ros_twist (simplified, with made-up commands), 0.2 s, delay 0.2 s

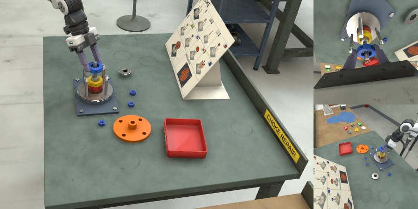R 667 -113 140, 23 -36 -90, 84 55 0, 52. Base. Camera 327 -1217 896, 38 68 -62, 90 -42 10

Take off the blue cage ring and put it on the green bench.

twist: {linear: {x: -0.009, y: 0.164, z: 0.093}, angular: {x: 0.00, y: 0.00, z: 0.00}}
gripper: {position: 0.042}
cmd_vel: {linear: {x: 0.000, y: 0.000}, angular: {z: 0.00}}
